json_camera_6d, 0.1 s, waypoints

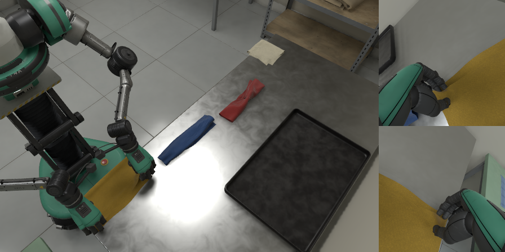R -322 322 1010, -10 50 86, 73 62 -28, 20, tips 15 29 125, 21 64 125, 4 64 125, -12 65 121, -28 67 110. L -189 182 1107, -11 51 86, -73 -63 28, 14, tips 15 -32 124, 21 -62 125, 4 -61 125, -13 -62 121, -28 -63 109. Base. Camera 1042, 0 -57 -82
{"right": {"position": [-0.322, 0.322, 1.010], "rotation": [0.675, -0.604, 0.424, 0.732, 0.623, -0.277], "gripper": 0.020, "thumb": [0.015, 0.029, 0.125], "index": [0.021, 0.064, 0.125], "middle": [0.004, 0.064, 0.125], "ring": [-0.012, 0.065, 0.121], "little": [-0.028, 0.067, 0.110]}, "left": {"position": [-0.189, 0.182, 1.107], "rotation": [-0.680, 0.591, -0.434, -0.725, -0.628, 0.282], "gripper": 0.014, "thumb": [0.015, -0.032, 0.124], "index": [0.021, -0.062, 0.125], "middle": [0.004, -0.061, 0.125], "ring": [-0.013, -0.062, 0.121], "little": [-0.028, -0.063, 0.109]}, "base": [0.000, 0.000, 0.000]}

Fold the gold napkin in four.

{"right": {"position": [-0.312, 0.330, 1.004], "rotation": [0.668, -0.613, 0.422, 0.742, 0.587, -0.323], "gripper": 0.027, "thumb": [0.015, 0.025, 0.125], "index": [0.021, 0.068, 0.125], "middle": [0.004, 0.068, 0.125], "ring": [-0.012, 0.068, 0.121], "little": [-0.028, 0.071, 0.110]}, "left": {"position": [-0.179, 0.191, 1.099], "rotation": [-0.681, 0.590, -0.435, -0.728, -0.610, 0.313], "gripper": 0.024, "thumb": [0.015, -0.028, 0.124], "index": [0.021, -0.066, 0.125], "middle": [0.004, -0.065, 0.125], "ring": [-0.013, -0.066, 0.122], "little": [-0.028, -0.068, 0.109]}, "base": [0.000, 0.000, 0.000]}
